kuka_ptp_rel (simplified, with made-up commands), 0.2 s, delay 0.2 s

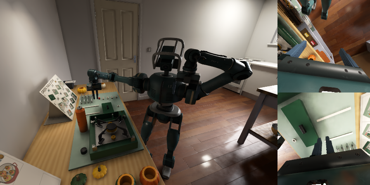R joints 108 101 -85 109 -85 112 -29, 289 -514 134, 1 1 -100, 62 -79 0, 14. L joints 155 42 -110 106 142 -102 62, 308 171 327, 0 0 -100, 0 100 0, 110. Torso joints 313. Base. Camera 991 194 618, -83 -37 -42, -42 91 2

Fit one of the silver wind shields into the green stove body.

R: PTP_REL {A1 -10.14, A2 4.68, A3 6.16, A4 -5.06, A5 0.19, A6 -4.25, A7 -11.00}
L: PTP_REL {A1 0.02, A2 -0.09, A3 0.03, A4 -0.10, A5 0.05, A6 -0.05, A7 0.00}
